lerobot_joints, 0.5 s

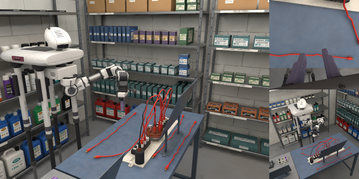R joints -54 108 81 102 -112 -87 -68, 735 -26 231, 5 -14 -99, 32 -94 15, 32. Torso joints 676. Base. Camera 1472 -1234 835, -45 84 -31, 88 47 -1
{"j1.pos": -54.3, "j2.pos": 107.8, "j3.pos": 81.2, "j4.pos": 101.8, "j5.pos": -112.1, "j6.pos": -86.7, "j7.pos": -68.5, "grip.pos": 29, "t1.pos": 676.0, "forward.pos": 0.0, "left.pos": 0.0, "turn_left.pos": 0.0}

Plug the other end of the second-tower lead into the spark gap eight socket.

{"j1.pos": -37.3, "j2.pos": 103.1, "j3.pos": 86.4, "j4.pos": 92.2, "j5.pos": -124.6, "j6.pos": -89.1, "j7.pos": -82.8, "grip.pos": 29, "t1.pos": 676.6, "forward.pos": 0.0, "left.pos": 0.0, "turn_left.pos": 0.0}
